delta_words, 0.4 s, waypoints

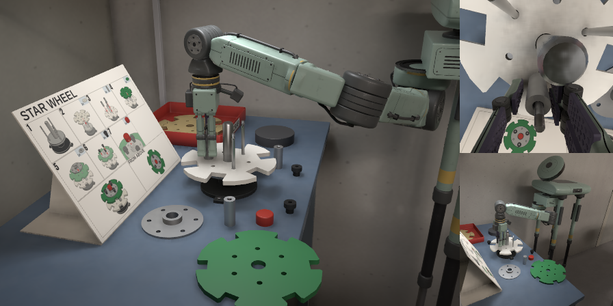R -58 416 1026, 0 100 0, -7 0 -100, 34. Base. Camera 1380, -1 39 92, 100 1 0

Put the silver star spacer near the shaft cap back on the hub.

R right 3 up 89 near 10 B500500500
